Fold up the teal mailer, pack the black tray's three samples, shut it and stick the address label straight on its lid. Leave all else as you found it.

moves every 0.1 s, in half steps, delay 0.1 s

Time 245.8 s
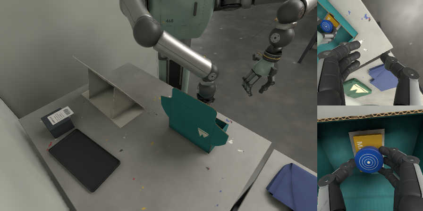C545 R548681400500600500573500432052t500463645i523525647m500532647r477520646e488566409 L604632404492599492600508505040t500530645i523472646m500472646r477472646e662546458

hold
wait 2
Rt500511498i500492498m500494499r500496499
Rt500503500i500498500m500498500r500499500
Rt500499500i500501500m500501500r500501500
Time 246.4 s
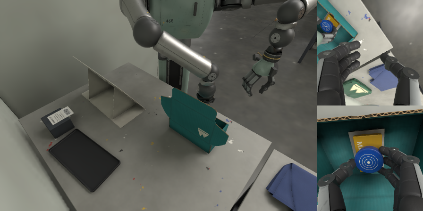C545 R548681399500600500573500432052t500463645i523525647m500532647r477520646e488566409 L604632404492599492600508505040t500530645i523472646m500472646r477472646e662546458

hold
Rt500499500i500501500m500501500r500501500
Ri500501500m500501500r500501500
Rt500497500i500503500m500503500r500504500
Rt500493500i500510499m500507500r500511500
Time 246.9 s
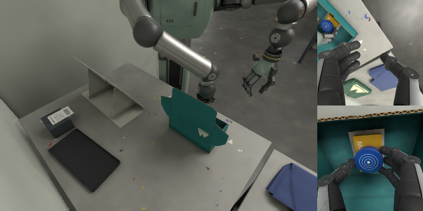C545 R548681399500600500573500432056t500461645i523527648m500534647r477522647e488566409 L604632404492599492600508505040t500530645i523472646m500472646r477472646e662546458

Rt500489500i500517499m500510500r500518500
Rt500488500i500517499m500512500r500521500
Rt500492500m500508500
Rt500497500i500505500m500503500
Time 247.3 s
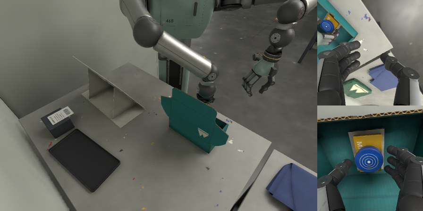C545 R548681399500600500573500432076t500451645i523543647m500545647r477540647e488566409 L604632404492599492600508505040t500530645i523472646m500472646r477472646e662546458

hold
Rt500502500r500501500
Rt500503500
hold
R498490504
R496460506
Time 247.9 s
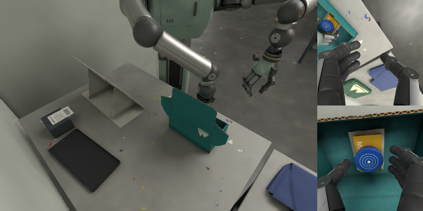C545 R548681399500600500573500432078t500451645i523546647m500546647r477546647e488566409 L604632404492599492600508505040t500530645i523472646m500472646r477472646e662546458

R493432510
R491420512
R487418515e478444499
R479422525e472440500
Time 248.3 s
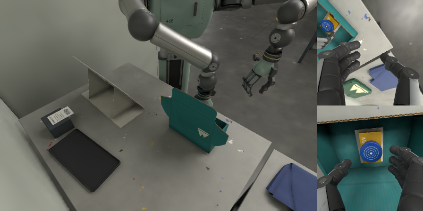C545 R547669401500600499573500432077t500452645i523546647m500546647r477546647e484558408 L604632404492599492600508505040t500530645i523472646m500472646r477472646e662546458

R470424534500500500500
R459432546
R451438551
R447440553
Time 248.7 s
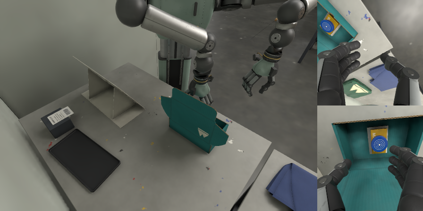C545 R541653408500600499573499432077t500452645i523546647m500546647r477546647e475546408 L604632404492599492600508505040t500530645i523472646m500472646r477472646e662546458

R447440555
R449440555502500500500e451454513
R449440555
R449440555
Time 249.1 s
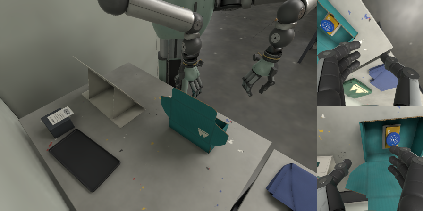C545 R529640419500600499573499432077t500452645i523546647m500546647r477546647e463536410 L604632404492599492600508505040t500530645i523472646m500472646r477472646e662546458

R453446552
R472468531
hold
hold
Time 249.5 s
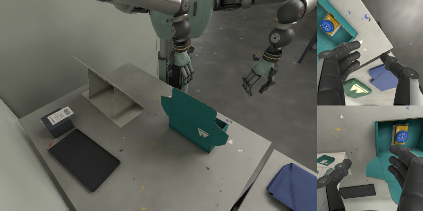C545 R520629429500600499573499432077t500452645i523546647m500546647r477546647e454529413 L604631404492599492600508505040t500530645i523472646m500472646r477472646e662546458

hold
hold
hold
R496498506
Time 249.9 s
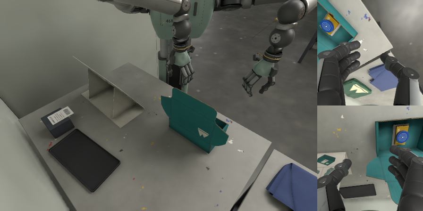C545 R521629428500600500573500432077t500452645i523546647m500546647r477546647e455529413 L604632404492599492600508505040t500530645i523472646m500472646r477472646e662546458

hold
hold
hold
B499502498
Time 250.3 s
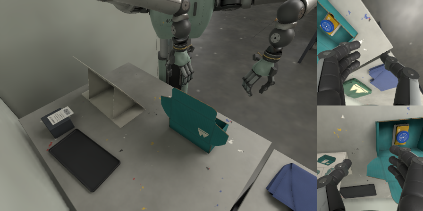C545 R520629429500600500573500432077t500452645i523546647m500546647r477546647e454529413 L604632404492599492600508505040t500530645i523472646m500472646r477472646e662546458

B498508493
B496516485
B495524478
B493531471
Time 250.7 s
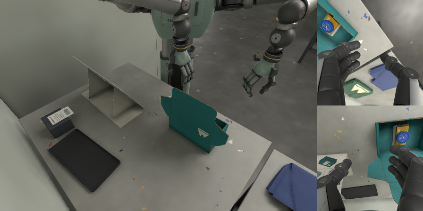C545 R522629430500600500571500430077t500452645i523546647m500546647r477546647e456529416 L604631403492599492600508502040t500530645i523472646m500472646r477472646e664546456

B491538465
B490543459
B490549454
B489554449
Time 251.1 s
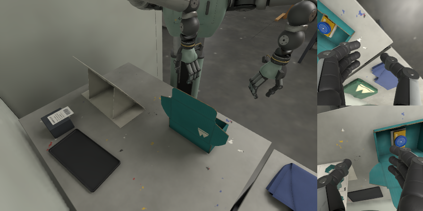C545 R530629435500600500563500422077t500452645i523546647m500546647r477546647e462529427 L609631398491599493599508490040t500530645i523472646m500472646r477472646e673546445

B488558446
R500500502 B487562441
B487564440
B487566439
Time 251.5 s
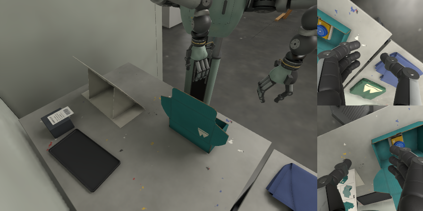C545 R543629440500600500549500413077t500452645i523546647m500546647r477546647e474529443 L615632390490599495596508474040t500530645i523472646m500472646r477472646e685546426

B487566438
B488564440
B488562442
B488559444
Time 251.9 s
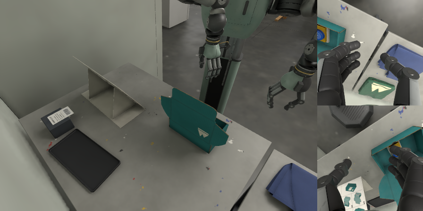C545 R559629442500600500532500405077t500452645i523546647m500546647r477546647e491529459 L620632380489599497589508456040t500530645i523472646m500472646r477472646e696546402

B488556446
B489552451
B490547456
B491541461
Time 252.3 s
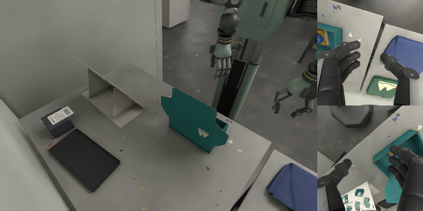C545 R572629442500600500516500401077t500452645i523546647m500546647r477546647e508529470 L622632371489599498582508443040t500530645i523472646m500472646r477472646e700546381

B492535467
B494527475
B495520481
B497511489
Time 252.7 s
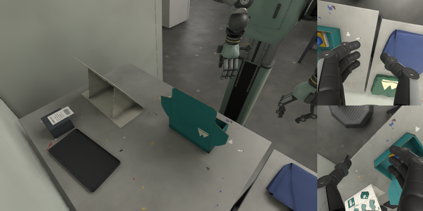C545 R579629441500600500507500400077t500452645i523546647m500546647r477546647e519529475 L623632366489599499576508435040t500530645i523472646m500472646r477472646e702546367

hold
hold
hold
hold
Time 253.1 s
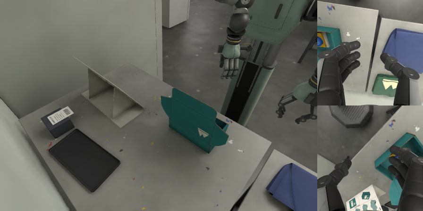C545 R580629441500600500506500400077t500452645i523546647m500546647r477546647e521529476 L623631365489599499575508434040t500530645i523472646m500472646r477472646e702546364

hold
hold
hold
hold
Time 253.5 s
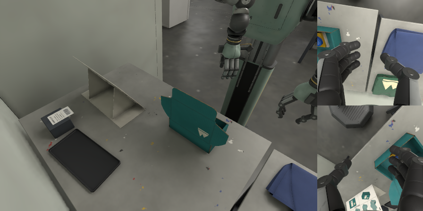C545 R580629441500600500506500400077t500452645i523546647m500546647r477546647e522529475 L623632365489599500575508434040t500530645i523472646m500472646r477472646e702546364

R494498504500496500500 L496496504500504500500
R468496498498474500500t500503500i500497500m500497500r500496500 L480494499498518502500t500496500i500503500m500503500r500503500
R438494493496452502500t500507500i500493500m500493500r500493500 L464492492498536502500t500497499i500501500m500501500r500501500
R424492492494442502500t500510500i500490500m500490500r500490500 L455490489498544502500t500489497i500505499m500505499r500505499
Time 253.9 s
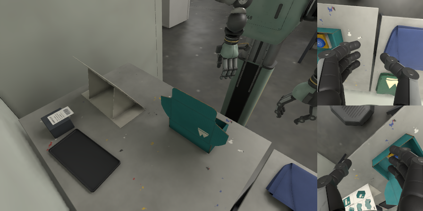C545 R576629440500600499519499402075t500453645i523545647m500545647r477545647e520529478 L620631364488599500568508428038t500529645i523473646m500473646r477473646e701546364

R420492492494440502500t500511500i500488500m500488500r500489500 L450488491496546504500t500498500i500501500m500501500r500501500
R422490490496440502500t500511500i500488500m500488500r500488500e475494553 L452488491496544504500t500497500i500502500m500502500r500502500
R426490492496440504500t500512500i500488500m500488500r500488500e481492549 L456488492498544502500t500490497i500506499m500506499r500506499
R428490490494440504500t500512500i500495500m500495500r500495500e479498551 L459488490498544504500t500501501i500501501m500501501r500501501
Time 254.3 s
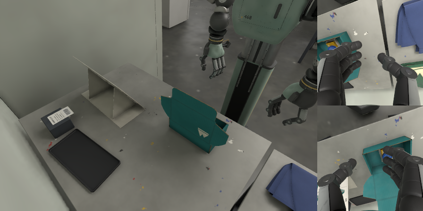C545 R558627437500600495560496420051t500464645i523532647m500532647r477532647e513528490 L610629361487599502540508408031t500524644i523475646m500475646r477475646e692543362

R426492490494440502500t500505500i500494500m500494500r500495500e481504549 L457490490496544504500t500495499i500502500m500503500r500502500
R424492492496440502500t500505500i500496500m500496500r500496500e483502545 L455490489496546504500t500506502i500498501m500498501r500498501
R424492492496440504500t500503499i500497499m500497499r500497499 L452490491498544504500
R424492490494440504500t500510497i500494498m500494498r500494498 L450490491496544504500
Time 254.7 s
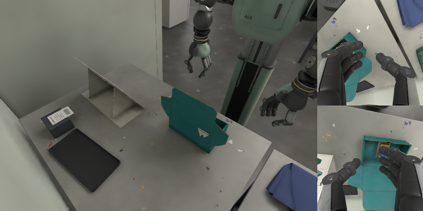C545 R542626434502600491589494455036t500472645i523525647m500526647r477526647e509528501 L600627359485599505506506400026t500522644i523477646m500478646r477477646e683540361

R424492490494438502500t500501500i500499500m500499500r500499500 L448494491496546502500e440482501
R427496486496438502500t500505499i500497500m500497500r500497500 L442498493498544502500e434484502
R429500480496440502500t500498501i500502501m500501501r500501501 L438502497498542504500e430490504
R434504470494442504500 L436508498496540504500
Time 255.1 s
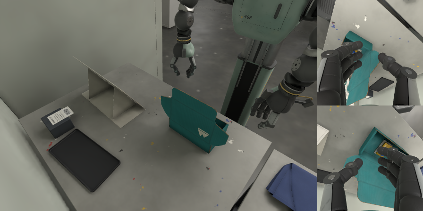C545 R526625431506599488600494499029t500476644i523523646m500523646r477523646e507529508 L588626356486599509473504404031t500525645i523477647m500477647r477476647e671537361

R434510458494440504500 L434512500496538504500
R439516453494440504500i500501500m500501500e511504453 L434514500498534504500
R441518449494440502500e511514445 L436516500498532502500
R441520447494440504500e510530436 L434514502498532502500
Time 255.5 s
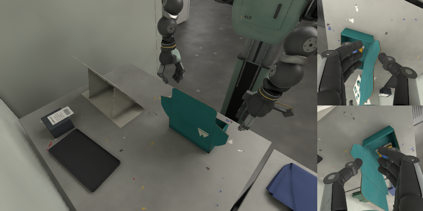C545 R511628421510599487590497543031t500475645i523524647m500523647r477523647e508530503 L573629355487599511447502415031t500525645i523477647m500477647r477476647e655537362

R447520451494444504500e512534435 L438512505498530504500
R468510470496464502500e508524456 L462508504498518504500
hold
R504496502
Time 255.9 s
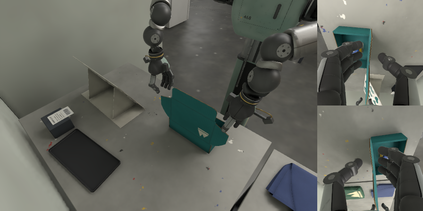C545 R502631412513598488571499570031t500475645i523524647m500524647r477523647e510535492 L561632355487598512433500426031t500525645i523477647m500477647r477476647e642538366

L506496502500500500500
hold
hold
hold
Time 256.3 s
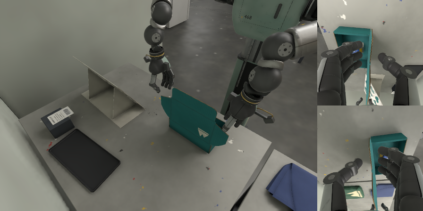C545 R502631412512598487571500570031t500475645i523524647m500524647r477523647e510535492 L562632356487598512433500426031t500525645i523477647m500477647r477476647e641538366

hold
R504498502
R504498500
hold
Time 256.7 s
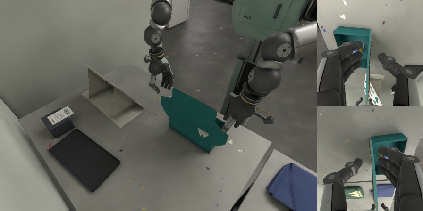C545 R502631412512598488572500570031t500475645i523524647m500524647r477523647e510535492 L562632355487598512433500426031t500525645i523477647m500477647r477476647e641538366

hold
hold
R504514496500498500500 L500516498
R507530488500496500500 L498532496
R507536486 L496536496
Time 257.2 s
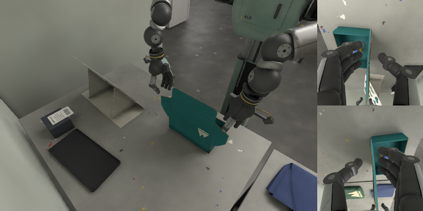C545 R502632411513598488571500570031t500475645i523524647m500524647r477523647e510536491 L562633355487598512433500426031t500525645i523477647m500477647r477476647e641539366

R507534490 L496532498
R506532494 L498532504
R506530498 L498528506
R506528500500498502500 L498528508
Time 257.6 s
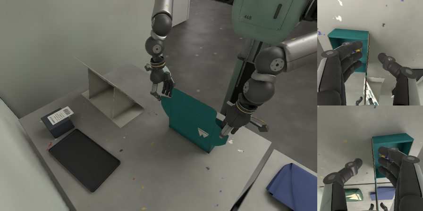C545 R503640408513598488570499571031t500475645i523524647m500524647r477523647e510541487 L561641354487598512433500426031t500525645i523477647m500477647r477476647e639543365

R506526498 L500526506
R504514498 L500516502
L502504500
hold
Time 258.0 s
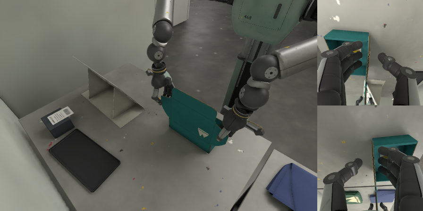C545 R504646407512599488570500572031t500475645i523524647m500524647r477523647e510544485 L560647355487599512433500426031t500525645i523477647m500477647r477476647e637547365

R502498504
hold
hold
Rt500503500i500497500m500497500r500497500 Lt500497500i500503500m500503500r500503500
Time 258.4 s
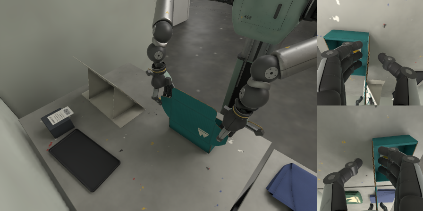C545 R504646408512599488570500572031t500475645i523524647m500524647r477523647e510544485 L560647355487599512433500426031t500525645i523477647m500477647r477476647e637547365

Rt500504500i500495500m500495500r500495500 L502498502t500496500i500505500m500505500r500505500
Lt500496500
Rt500504500i500495500m500495500r500495500 Lt500496500i500505500m500505500r500505500
Rt500504500i500495500m500495500r500495500 Lt500496500i500505500m500505500r500505500
Rt500504500i500495500m500495500r500495500 Lt500496500i500505500m500505500r500505500
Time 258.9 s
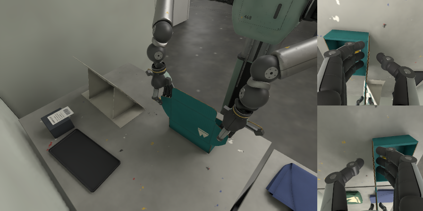C545 R504646408512599488570500572023t500479644i523519647m500519647r477519647e510544485 L560647355487599512433500426023t500522645i523481647m500481647r477481647e637547365

Rt500504500i500495500m500495500r500495500 Lt500496500i500505500m500505500r500505500
Rt500504500i500495500m500495500r500495500 Lt500496500i500505500m500505500r500505500
Rt500504501i500495500m500495500r500495500 Lt500496500i500505500m500505500r500505500
Rt500504501i500495500m500495500r500494500 Lt500496500i500505500m500505500r500505500
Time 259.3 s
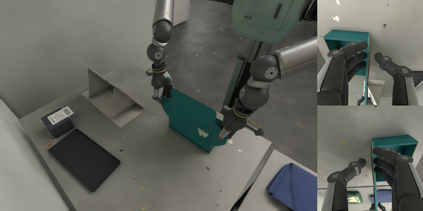C545 R504646408512599488570500572014t500483644i523514647m500514647r477514647e510544485 L560647355487599512433500426013t500518645i523487647m500487647r477486647e637547365

Rt500504500i500495500m500495500r500494500 Lt500496500i500505500m500505500r500505500
Rt500505500i500495500m500494500r500500499 Lt500496500i500505500m500505500r500505500
Rt500506500i500495500m500494500 Lt500496500i500505500m500505500r500505500
Ri500496500 Lt500496500r500504500
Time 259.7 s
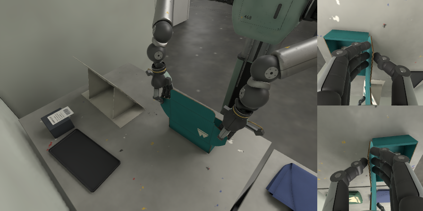C545 R504646408512599488570500572004t500487645i523508647m500509647r477509647e510544485 L560647355487599512433500426003t500513645i523492647m500492647r477492647e637547365

Rt500501500i500499500m500498499r500500501 Lt500499500i500501500m500501500r500501500
Rt500504498i500498499m500496498r500497500 Lt500496498i500502498m500502498r500502498
Rt500508496i500496498m500494497r500495499 Lt500492496i500504497m500504497r500504497
Rt500511494i500495497m500493496r500494497 Lt500490495i500505497m500506497r500505497
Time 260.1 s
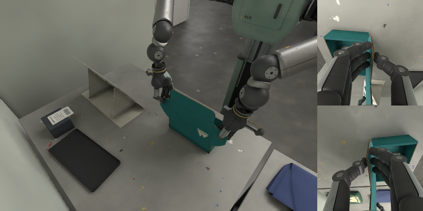C545 R504646408512599488570500572000t500489645i523506647m500507647r477510647e510544485 L560647355487599512433500426000t500512645i523494647m500494647r477494647e637546365

Rt500510495m500493497 Lm500505498
R506498504500512500500t500510495i500494497m500492497r500495498 L504496506500488500500m500505498
R512498509500532500500i500494498 L507496510500468500500i500505498
R517496511498546500500 L511496517500454500500
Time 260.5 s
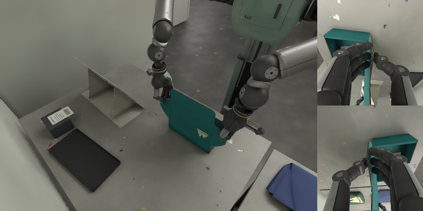C545 R504646408512599488575500567000t500490644i523505646m500507647r477508646e510544486 L560647356487599511438500421000t500511644i523495646m500494646r477494646e638547365

R519498511498552500500i500496499 L511496519500450500500
R520498509500550500500 L509496521500450502500
R522498505500550500500e498506504 L507496520500448502500i500502499r500507497e510506495
R522498503500552500500e498504504 L503496522500448500500
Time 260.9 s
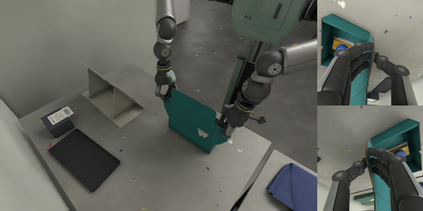C545 R508646410506599484594500534000t500490645i523503646m500506647r477509646e507546491 L563647359483598505472500404000t500511644i523497645m500495646r477493646e644549362

R522498501498552500500 L501496522502448500500
R524498501498550498500 L499496524504448502500
R524498499496550496500 L499496524504450504500
R524498497492550496500 L499498524504450506500
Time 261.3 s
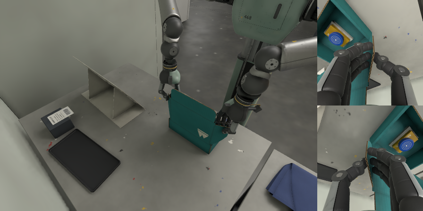C545 R512646411500598482600499496000t500490645i523503646m500506647r477509646e506548493 L563646363482598499511501401000t500511644i523496645m500495646r477493646e646550362

R526500499490550495500 L499498526504450508500
R528502502488550495500 L498498528503450510500
R530504502488550497500e496512506 L498500528503450514500e508512496
R528504502486548497500 L498502528503450514500
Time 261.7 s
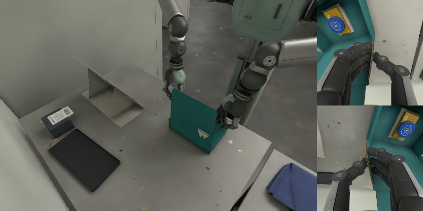C545 R516646411496597476591494459000t500490645i523503646m500506647r477508646e504551496 L563647368477597493547505412000t500511644i523496645m500495646r477494646e648554361

R528504500486548497500 L499502526503452514500
R526508503484544497500 L503506526503456516500
R530514510482534499500 L510510529501464518500
R529520520480522503500 L518514531497476520500
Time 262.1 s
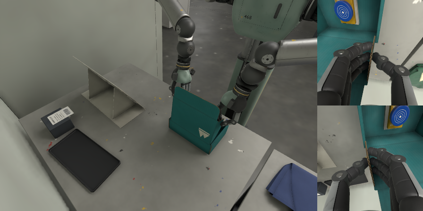C545 R522647411488594468572486432000t500490644i523504646m500506647r477509646e503554497 L562648373469594486573514433000t500511644i523496646m500495646r477494646e650557360

R529526526478512505500 L524518529495488522500
R526530529476506507500 L527524527493494524500
R525534527475504509500 L527528526491496526500
R525538527473504509500e492542540 L525530525491494526500e544540496
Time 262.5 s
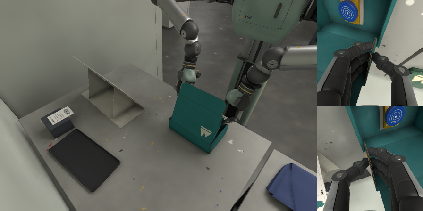C545 R527651416481587454566476429000t500490644i523504646m500506647r477509646e501560505 L567653379455587478576523439000t500511644i523496646m500495646r477494646e657563358

R523540525473504509500 L523532523491494526500e544544498
R519542523475506509500 L519532521491494526500t500491496i500501500r500507498e548550501
R519542519476506507500 L517532519491492526500
R517540517478506507500t500509497i500497499r500492498e503564548 L515532515493492524500e550556507
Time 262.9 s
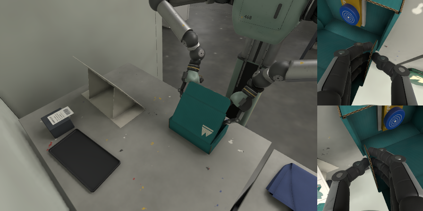C545 R532658420473574439565466432000t500491644i523504646m500506647r477510646e499569513 L571659384441575469573533440000t500511644i523496646m500495646r477492646e667573358

R513536517482504507500e508562538 L513528511493494520500e540552510
R511536515484504505500e509554521 L512528509495494518500e519548511
R509534515486504503500e512548503 L510526505495494516500e501542510
R503526512492504502500m500491496r500490496e508534498 L510518499497496512500t500492497i500503499m500506498e497532510
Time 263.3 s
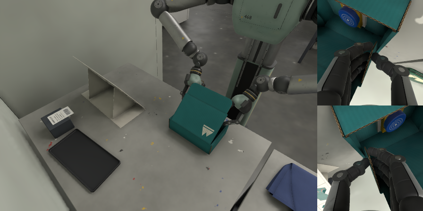C545 R534664422467563430563460434000t500491644i523504646m500507647r477511648e501581521 L573665386433564462571539441000t500510644i523496646m500494646r477491648e674584360

R502514508
R500508506500500500500i500499500r500490496 L502502498502498502500
hold
Rr500489495
